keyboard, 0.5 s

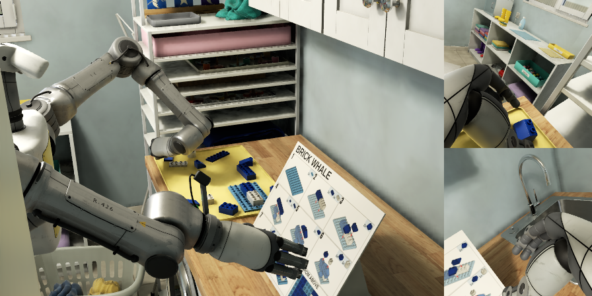R 90 552 902, 53 57 63, 76 0 -65, 49, tips 13 18 134, 25 83 135, 7 84 136, -11 84 131. L -218 744 1903, 11 58 81, 99 0 -13, 35, tips 13 -15 134, 17 -86 136, 7 -47 80, -11 -44 71. Base. Camera 796, -1 36 93, 100 4 0

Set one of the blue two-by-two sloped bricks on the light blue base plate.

R> x1 L> a1 f8 w11 x7 thumb 1 -7 0 index 0 6 0
